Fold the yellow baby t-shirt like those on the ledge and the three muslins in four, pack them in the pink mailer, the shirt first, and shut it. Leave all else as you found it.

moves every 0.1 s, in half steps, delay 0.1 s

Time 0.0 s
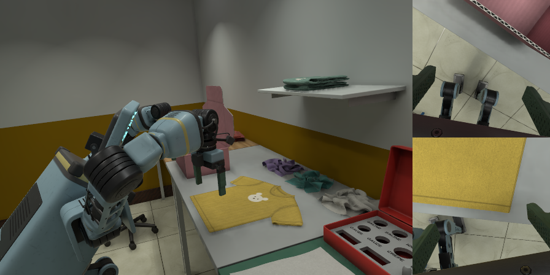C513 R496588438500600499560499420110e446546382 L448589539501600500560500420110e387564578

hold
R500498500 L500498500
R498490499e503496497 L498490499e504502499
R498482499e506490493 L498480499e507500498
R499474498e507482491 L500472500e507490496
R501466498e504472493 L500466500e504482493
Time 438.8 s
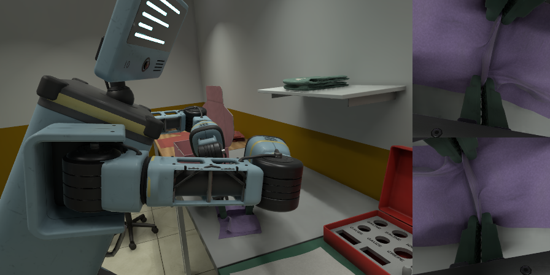C513 R525614443481598498491500600003e529552367 L505614441512599501509500400004e485543515

R501470498 L498472499
R500468500501504498500 L498468499501504498500
R500468500499504498500 L499466502501504498500
R502464499499506498500 L499464502501506498500
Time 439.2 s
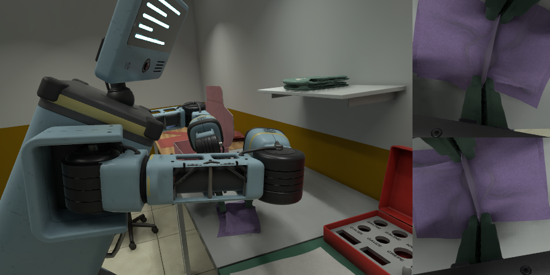C513 R525607442483598499494500600003e530548366 L505607441514599501506500400003e485538515

R501460498501506498500 L499462502501506498500
R501460498501506498500 L499460502500508500500
R501456498500510500500 L499456504500510500500
R501452498500512500500 L498454506500512500500
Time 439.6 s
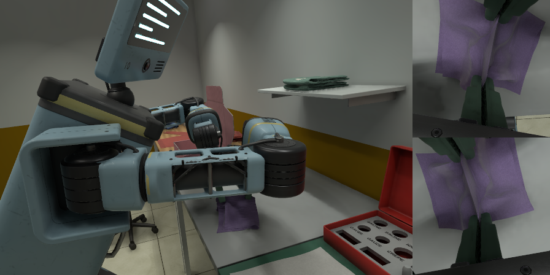C513 R525599442484599500498500600003e531544365 L505599441515599500501500400003e484534517

R501450498500518500500e501470488 L499450512502518501500
R500448500502524501500e501468490 L500450516502524501500
R500448500502530501500 L500448521502530501500
R499450502502534499500 L501450525504534501500
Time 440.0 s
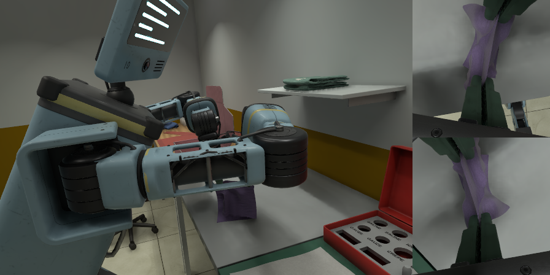C513 R525587442484599503514499599003e531538363 L505588444515599499486501401003e481528520

R497452503504534499500 L503452528506534500500
R498452508504534499500 L504454530505532497500
R498456516505532497500 L506456537507532498500e474474528
R497458524507532496500 L506458545509532496500e472476527
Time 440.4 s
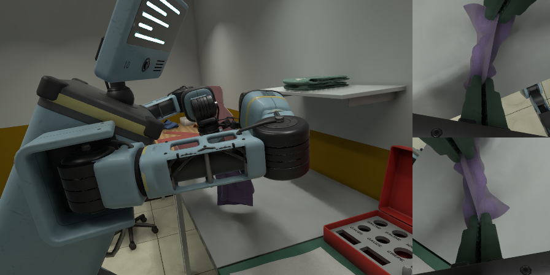C513 R524577443487599510538496592003e531533361 L506577450516599498462505408003e477523525

R497462532510532494500 L508460552512532495500e468480533
R500462537512532493500 L509462557512532493500e464480533
R499464541513532491500 L511464559513532491500
R499466541511532491500 L513468560513532491500
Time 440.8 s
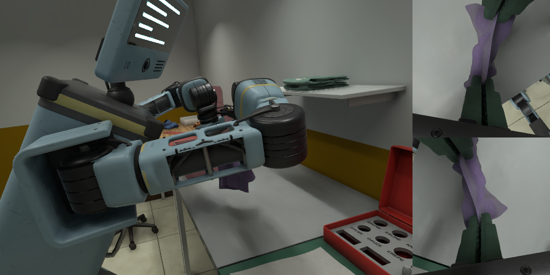C513 R524569450495598520559486580003e530528362 L507569462520598502442514420003e469518532

R498470539511530491500e493468519 L514472556513530491500
R499474535511530489500 L515474550511530489500
R500478531510528488500 L515476544510528488500
R500480529507526490500 L514478539509526490500
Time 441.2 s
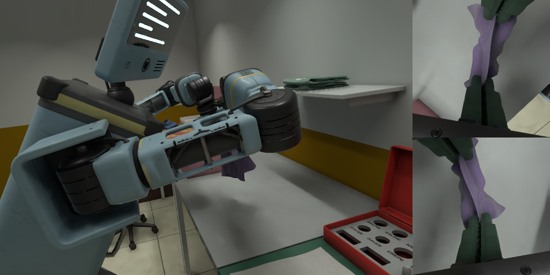C513 R523562458509596528573475563003e529522366 L510563473529596505427525437003e461517539

R501480527507526491500 L513480537507526490500
R501482525507524490500 L513482535507524490500
R500484523505522489500 L514484533507522490500
R498486522505522489500 L514486531505522489500
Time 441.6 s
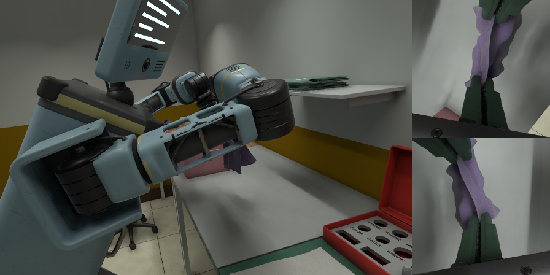C513 R524558464521593530581466547003e527518372 L513558481537593504419534453003e454518545

R500488521505520491500 L513488527505520489500
R500490521505518491500 L512490524505518491500
R501490517503516490500 L511492522505516491500
R500492515502514492500 L511492520503514490500
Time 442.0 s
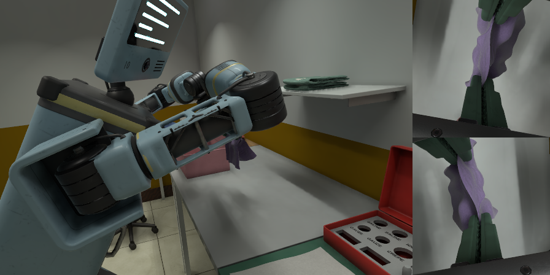C513 R524556469532590530585458534003e525514377 L516556487544590502416542467003e449520548

R501494513502514492500 L508494517502512492500
R501496513502512494500 L507496512502510494500
L506498508501506496500
hold
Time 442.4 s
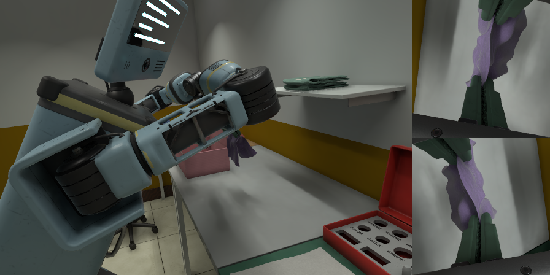C513 R524554472539588528585454525003e523512381 L518555490549587499415547474003e444522551

hold
hold
hold
hold
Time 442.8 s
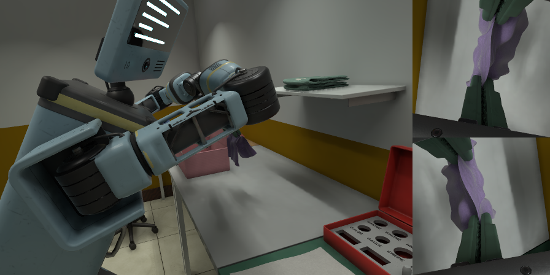C513 R524554472539588528585454525003e522511382 L518555491549587499415547475003e444522551

hold
hold
hold
hold
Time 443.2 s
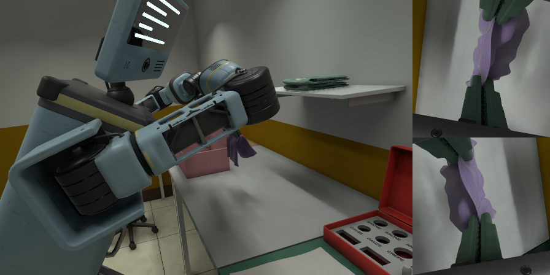C513 R524554472539588528585454526003e522511382 L518555491549587499415547475003e444522551

B500502500
B500506500
B499510500
B499513500
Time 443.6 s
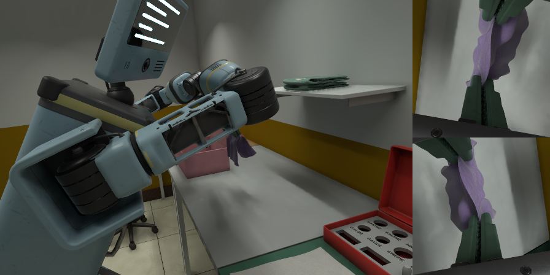C513 R523554473539588528585454525003e522511383 L517554492549587499415547475003e444522552

B499516500
B499519500
B499522500
B499524500
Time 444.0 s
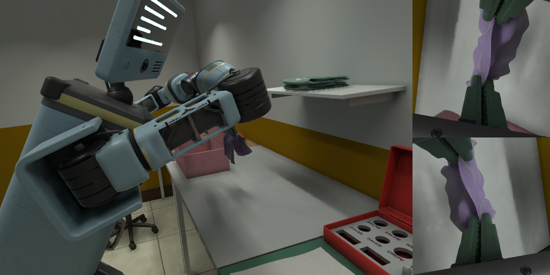C513 R521554480539588528585454525003e520511389 L515555499549587499415547475003e441522558

B499527499
B499530499
B499532500
B498534500
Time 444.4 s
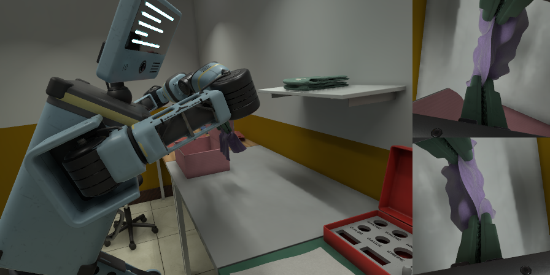C513 R517554491539588528585454525003e516511400 L511555510549587499415547475003e438522569

B498535500
L498498499 B498537500
B498538500
B498539499
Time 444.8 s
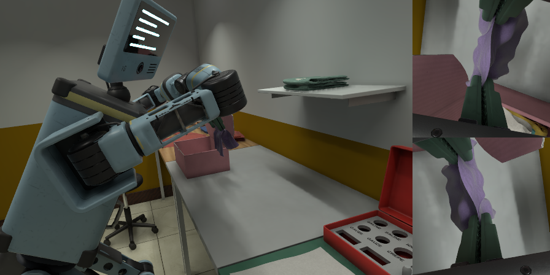C513 R511554506539588528585454525003e511511414 L505554525549587499415547475003e433522583

B498539499
B498539500
B498539500
B498539500
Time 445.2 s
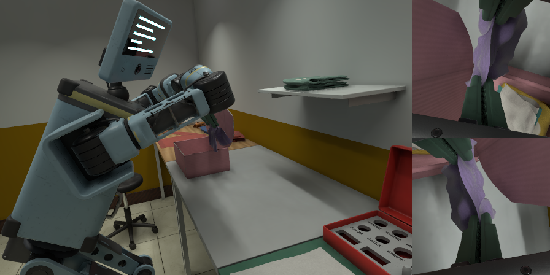C513 R506554522539588528585454525003e505511430 L500554541549587499415547475003e427522599

B498539500
B499537500
B499535499
B498534499
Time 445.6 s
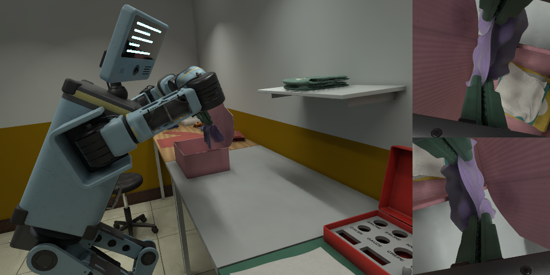C513 R500554537539588528585454525003e499511446 L494554556549587499415547475003e422522615

B498532500
B498530500
B499527500
B499525500
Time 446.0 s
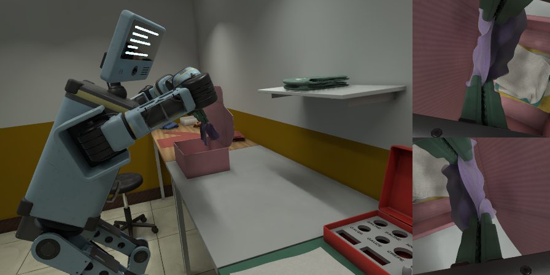C513 R495554550539588527585454525003e494511459 L490554569549587499415547475003e417522628

B499522500
B499519500
B499515500
B499512500
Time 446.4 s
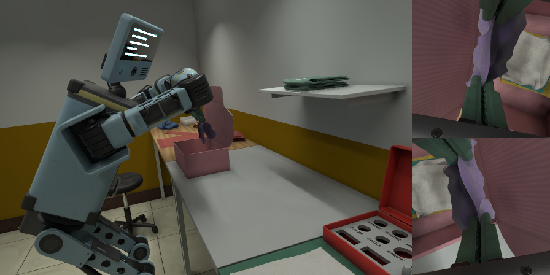C513 R492554559539588527585454525003e491511468 L487554578549587499415547475003e414522637

B500509500
B500506500
hold
hold
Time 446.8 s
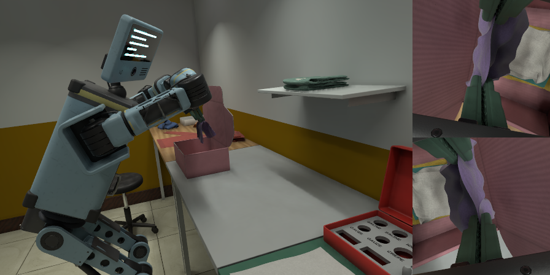C513 R491554562539588527585454525003e490511472 L486554581549587499415547475003e412522641

hold
hold
hold
hold
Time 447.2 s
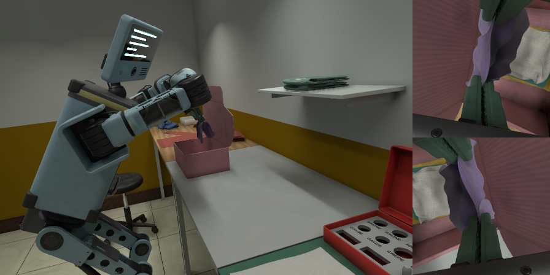C513 R491554561539588528585454525003e490511472 L486554580549587499415547475003e412522641

hold
hold
hold
hold
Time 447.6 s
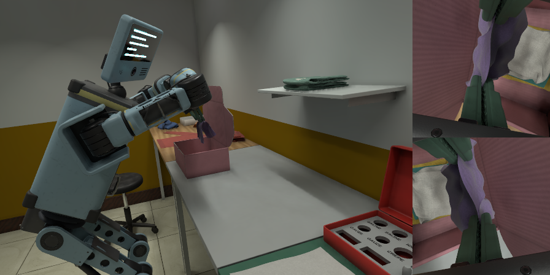C513 R491554561539588528585454525003e490511472 L486554580549587499415547475003e412522641

hold
hold
hold
hold
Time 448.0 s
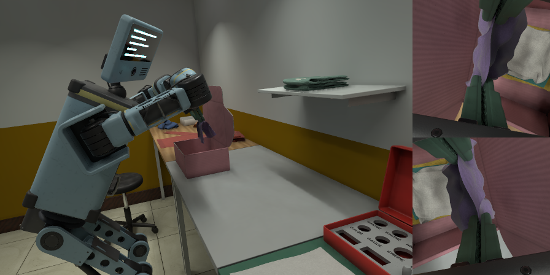C513 R491554561539588528585454525003e490511472 L486554580549587499415547475003e412522641

R504504501501500498500 L504504501501500498500
R508508502 L508508502
R512512503501500496500 L512512503501500496500
R514514502502500494500 L514512502502500494500
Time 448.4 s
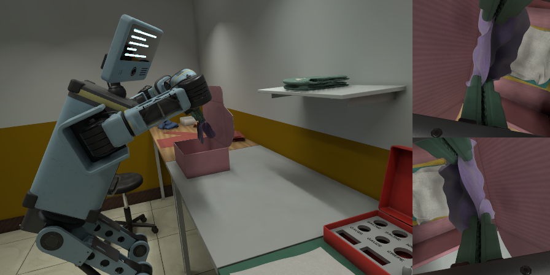C513 R492555562540587528585453525003e490512472 L487556581550587499416548475003e412522641

R514516502502500494500 L514514502502500494500
R513516504501500496500 L513516504502500494500
R515516504502500494500 L515518504502500494500
R515520504502500494500 L515518504502500494500
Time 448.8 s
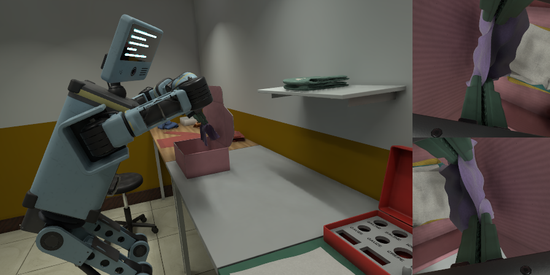C513 R496559562543585529583450525003e491514472 L490559582553585500418552476003e413524642

R517522505502500494500 L515520504502500494500
R517522505502500494500 L517522505
R519524505 L519524505501500496500
R519526505501500496500 L519524505502500494500
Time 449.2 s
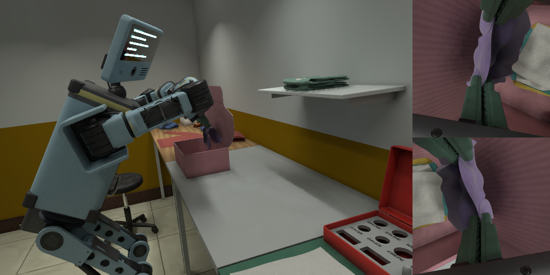C513 R499563564547583530580446524003e491516472 L493563583556583501420555476003e414527642

R519528505502500494500 L519526505502500494500
R517528505504500495500 L519528505502500494500
R513530504503500497500 L513532504502500494500
R508534502501500496500e502510501 L508534502
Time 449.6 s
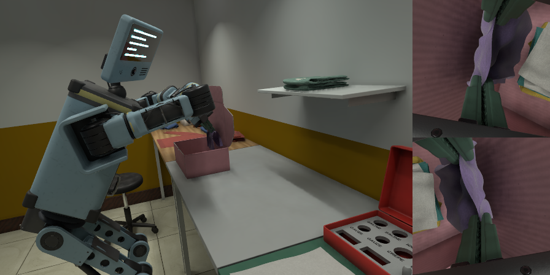C513 R503569565549581531579443524003e492520472 L497569584559580502422558477003e415530642

R502534501501500496500 L502532501501500496500
R494528498 L496526499501500498500e498506501
R481518495499500504500 L481518495499500504500
R469508491497500512500 L467508491497500512500
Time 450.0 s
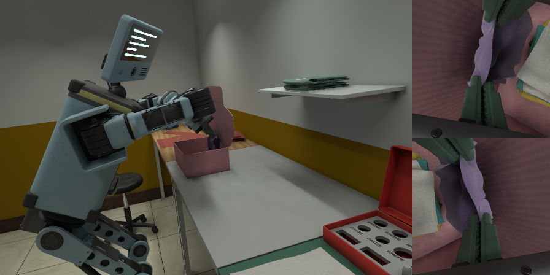C513 R503576565551580532578442523003e493523472 L497576584560580503423559477003e415533642

R463506490494500515500 L461508489496500515500
R464510488493500517500 L463510490495500517500
R463514490495500519500 L465514490495500519500
R467516491494500521500 L467518491494500521500
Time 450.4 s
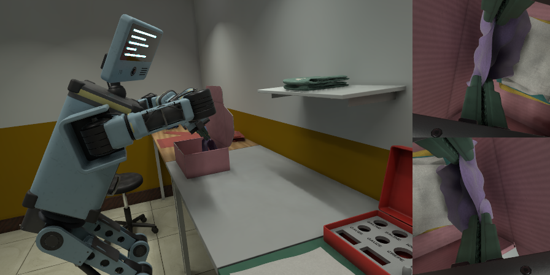C513 R495578562541587528584452526003e493524472 L489578581551586500417549475003e413533643

R467518491495500519500 L467520491494500521500
R469520491495500519500 L469520491495500519500
R469522491495500519500 L470522489495500519500
R472522490495500519500 L472524490495500519500
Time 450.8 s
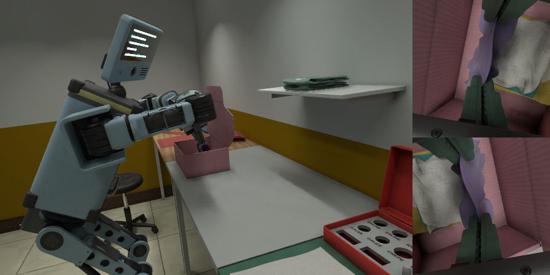C513 R488582560528593525590466527003e493527472 L482582579538592496411536473003e414533643

R474526491495500519500 L473526492495500519500
R475526493495500519500 L475526493495502519500e502504501
R476526495495500517500e501514502 L477526494495502517500e500502500
R479524494496500513500 L479524494496500513500
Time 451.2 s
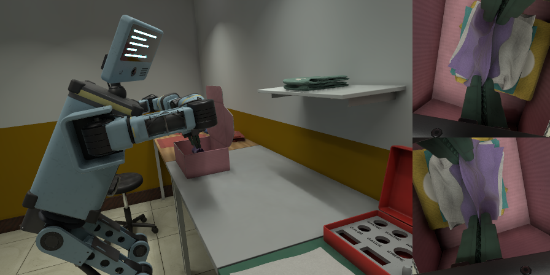C513 R482588558514597521594480528003e494532472 L477588578525597492406522472003e414535642

R481522495497500512500 L481524495497500512500
R481526493495500511500 L483526495497500512500
R485522496497500510500 L485522496497500510500
R487520496498500506500 L487520496498500506500
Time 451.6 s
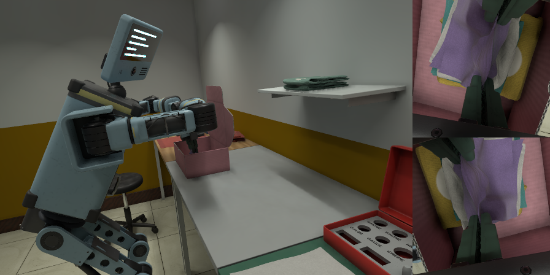C513 R478593557506598518595489529003e494535472 L473593576516598489405513472003e414537642

R488516497499500504500 L488516497499500504500
R488514497 L488512497499500504500
R490512497499500502500 L490512497
R492510498 L492510498
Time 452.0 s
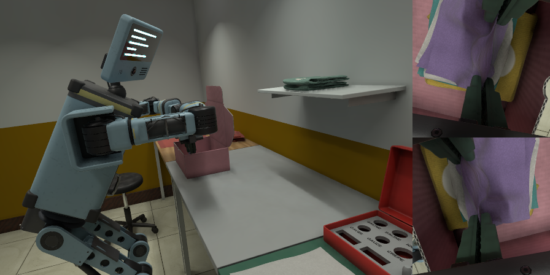C513 R476596556504598517595491529003e494537472 L470596576513598488405509472003e414538642

R492508498499500502500 L492508498
R492506498 L494506498499500502500
R496504499 L496504499
hold
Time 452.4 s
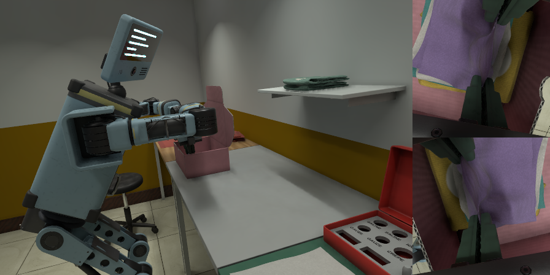C513 R474598556503599517595492529003e494539472 L469598575512599488405509472003e414539642

hold
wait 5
R504492501501500498500 L504492501501500496500
R506484502502500494500 L508484502502500492500
R510478503503500490500 L510476503503500490500
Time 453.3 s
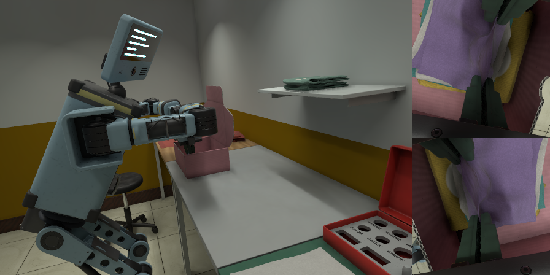C513 R475597556503598517595492529003e494538472 L469598575513598489405510472003e414539643

R513474504503500488500 L512472503503500490500
R517470505504500487500 L515470504504500487500
R519468505504500485500 L519468507504500485500
R523464506505500483500 L523464506505500483500e495482503
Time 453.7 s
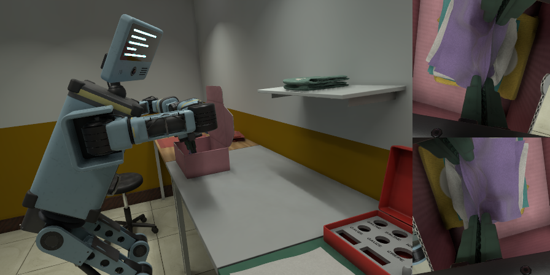C513 R477592557511597520594483529003e494534472 L472592576521597491406518472003e413537643

R527460508506500479500e496460501 L527460508506500479500e496476501
R533454509506502477500e496460499 L533456509506500477500e496482501
R536452512508500473500e494462500 L539450511508500473500e496486501
R542454514508500473500 L542454512508500471500e498490499
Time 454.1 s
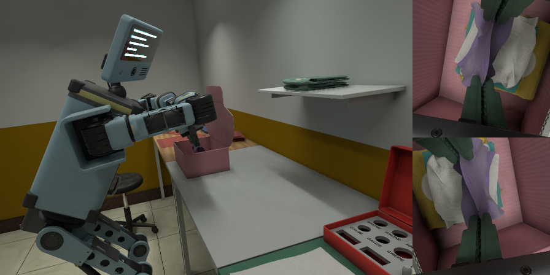C513 R483583559526594524591468527003e493527472 L477583578536593495410533473003e412533643

R544458512508500471500 L544456512508500471500e499486498
R544468512508500473500 L544468514508500473500e499494498
R544476512507500475500 L544476514507500475500
R544486512506500477500 L544484514506500477500
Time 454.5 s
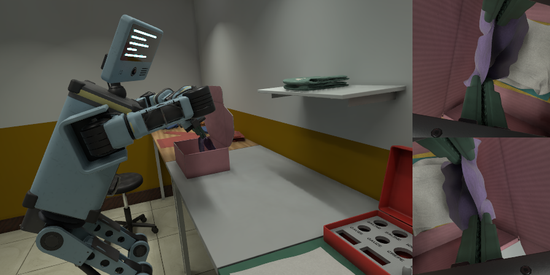C513 R492574562544585529582449525003e492521472 L487574581554584500418552476003e412531643

R542488512508500479500 L542486512506500479500
R535492510507500483500 L533492509505500483500
R525498507504502487500 L523498506504500487500
R517506505503502490500 L515506504503500490500
